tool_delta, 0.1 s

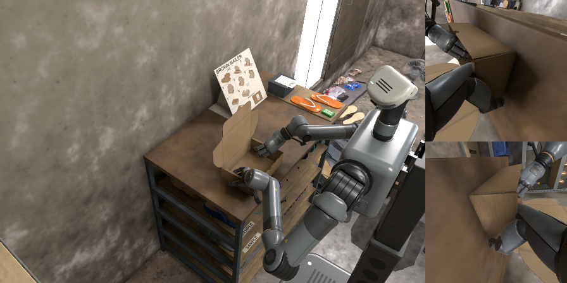R 232 1225 1253, -54 73 42, -61 0 -79, 21, tips 17 29 122, 25 66 124, 6 67 125, -14 67 120. L 87 1218 1054, -72 63 29, -55 -27 -79, 29, tips 17 -28 123, 26 -75 124, 6 -72 124, -14 -68 120. Base. Camera 1249, 0 68 73, 100 0 0

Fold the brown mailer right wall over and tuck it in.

R503499504499497499504t500496501i500501500m500501500r500501500 L486504477500501498527t499518499i501492500m500493500r499490501 B500500500
